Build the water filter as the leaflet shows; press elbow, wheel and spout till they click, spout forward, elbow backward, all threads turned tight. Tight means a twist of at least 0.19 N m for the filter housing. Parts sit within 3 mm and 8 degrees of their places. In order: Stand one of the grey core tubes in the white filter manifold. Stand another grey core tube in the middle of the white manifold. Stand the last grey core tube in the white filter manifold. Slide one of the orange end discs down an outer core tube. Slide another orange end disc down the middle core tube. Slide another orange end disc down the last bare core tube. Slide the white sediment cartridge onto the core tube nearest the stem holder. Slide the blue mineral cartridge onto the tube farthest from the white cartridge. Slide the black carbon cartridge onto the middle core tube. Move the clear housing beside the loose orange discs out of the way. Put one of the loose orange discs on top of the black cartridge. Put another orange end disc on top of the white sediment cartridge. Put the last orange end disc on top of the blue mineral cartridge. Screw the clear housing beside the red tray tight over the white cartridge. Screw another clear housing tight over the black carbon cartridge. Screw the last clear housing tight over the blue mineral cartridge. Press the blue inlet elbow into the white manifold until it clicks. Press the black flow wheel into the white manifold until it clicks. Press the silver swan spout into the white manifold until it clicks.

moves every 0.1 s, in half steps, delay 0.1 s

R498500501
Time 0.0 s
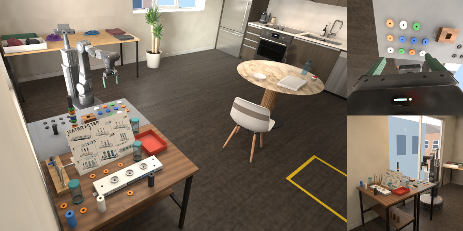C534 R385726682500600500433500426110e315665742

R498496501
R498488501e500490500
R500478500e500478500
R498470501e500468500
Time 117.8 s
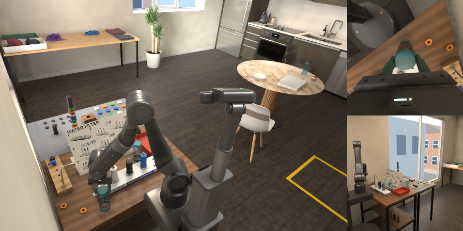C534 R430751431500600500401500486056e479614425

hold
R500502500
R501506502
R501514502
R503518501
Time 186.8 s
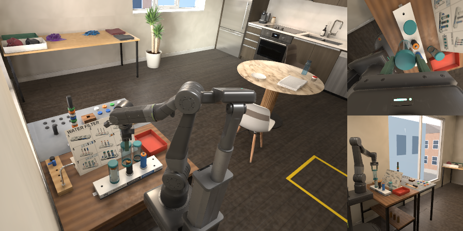C534 R454706475500600500462500593057e525605434

R501498569502460499500
R499520547500474500500
R498528523500486500500
R501524506
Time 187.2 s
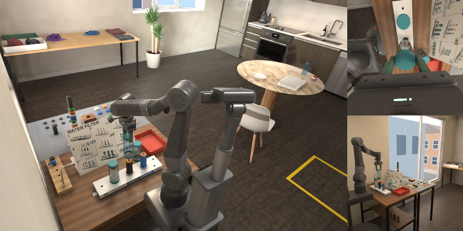C534 R454707487500600499440500580057e519605436

R502514499
R500506500
hold
hold
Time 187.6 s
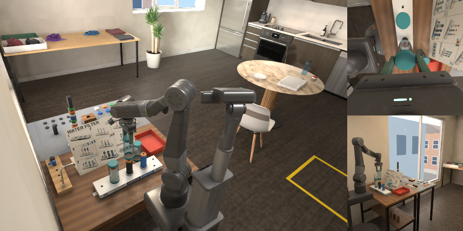C534 R454710488500600500439500579057e516605437

hold
R502506499500496500500
R502512499500488500500
R502522499500472500500
R502530499500452500500
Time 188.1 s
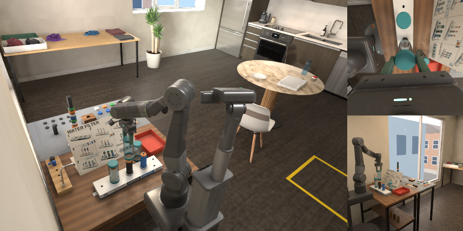C534 R454711488500600500436500577057e515605438

R500540500500434500500
R500546500500422500500
R502550499500418500500
R502550499501416502500
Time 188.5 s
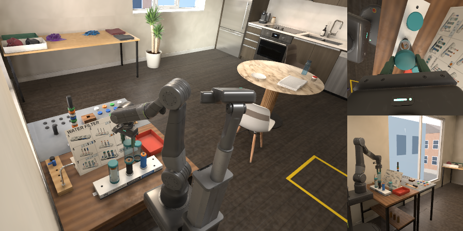C534 R454720488500600500408500540057e510605440

R502550499501416502500
R502550499500416500500
R501548502500418500500
R501546502500424500500
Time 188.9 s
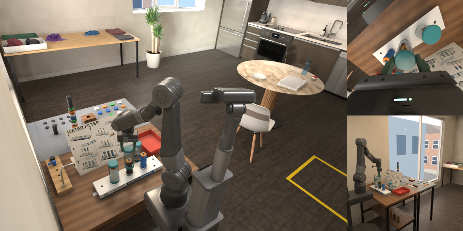C534 R454731487500600500402500478057e503607444

R502540499500434500500
R502530499500446500500
R502520499500464500500
R502510499500480500500
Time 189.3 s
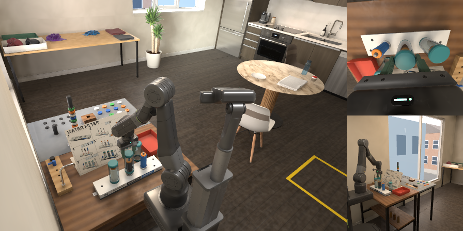C534 R454740488501600500425500434057e495609448

R502504499
R502500499501498502500
hold
R500498500500498500500
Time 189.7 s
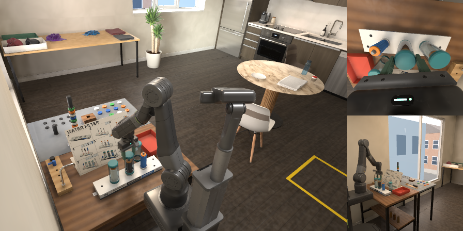C534 R454742487500600500431500427057e494609449

hold
hold
hold
R502502499
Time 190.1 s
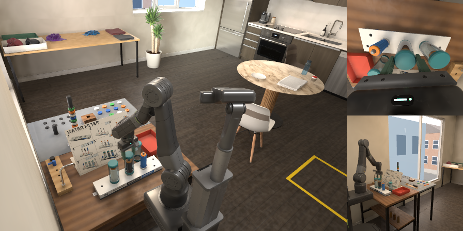C534 R454741488500600500432500427057e494609449

R504506498
R504508498
R502508499
hold
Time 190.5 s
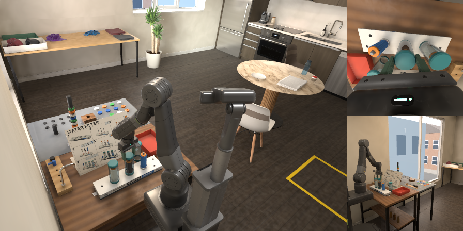C534 R454743487500600500432500427057e493610449

R502498499
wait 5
R502498499500526500500
R500498500500554500500
R500498500502582499500
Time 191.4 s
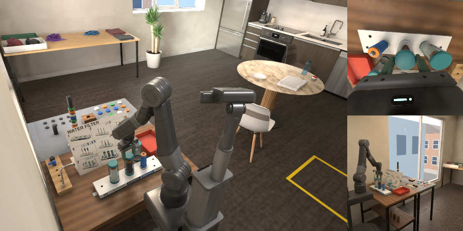C534 R454743487500600500427500432057e493610449

R500500500502604499500
R500500500502616499500
R501500502502618499500
R503500501502618499500
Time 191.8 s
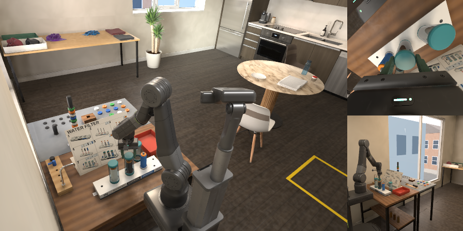C534 R454743487500600500400500498057e493610449

R503500501502618499500
R503500501502618499500
R502500499502618499500
R502500499500618500500
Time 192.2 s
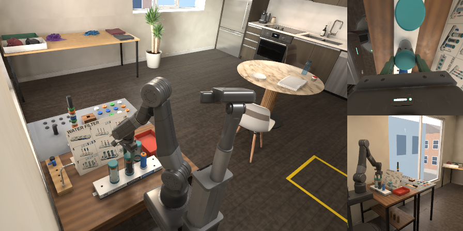C534 R454743487500600500435500576057e493610449

R502500499500618500500
R502500499500620500500
R502500499500620500500
R502500499502618499500
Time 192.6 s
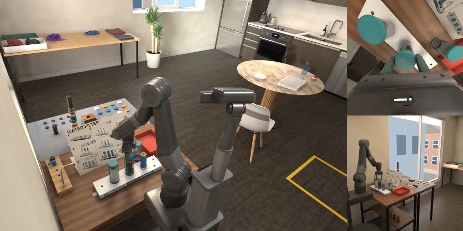C534 R454743488500600500517500599057e492610450

R502498499502618499500
R502498499502618499500
R502498499502618499500
R502498499502618499500
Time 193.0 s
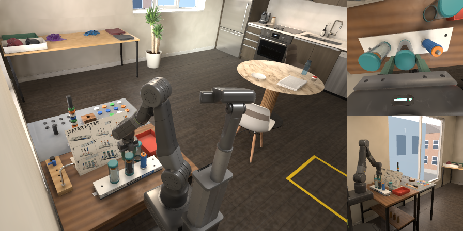C534 R454743488500600500587500549057e492610450

R502498499502618499500
R502498499502618499500
R502498499502618499500
R502498499500618500500
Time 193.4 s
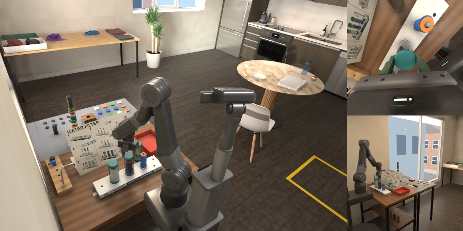C534 R454744488500600500593500464057e492610450

R501498497500618500500
R501498497500618500500
R502500499500616500512
R500500500500594500500
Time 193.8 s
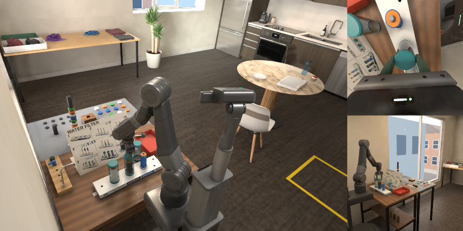C534 R454744488500600500532500405057e492610450

R500500500500564500500
R500500500500512500500
R500498500500462500500
R502498499500422500500
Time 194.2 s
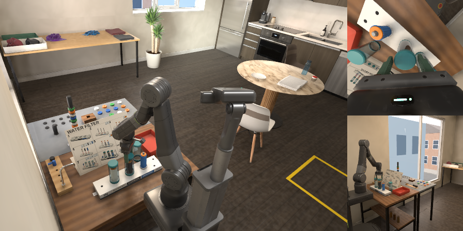C534 R454744488500600500487500401069e492610450

R502500499500396500500
R502500499500384500500
R502500499500384500500
R502498499500384500500
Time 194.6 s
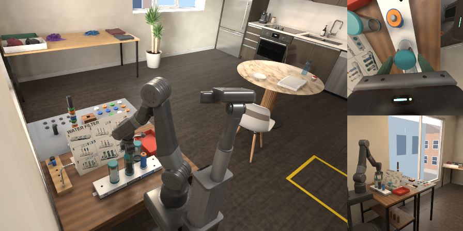C534 R454744487500600500554500416069e492610450

R502498499500384500500
R500500500500384500500
R500500500500382500500
R503500501499382498500
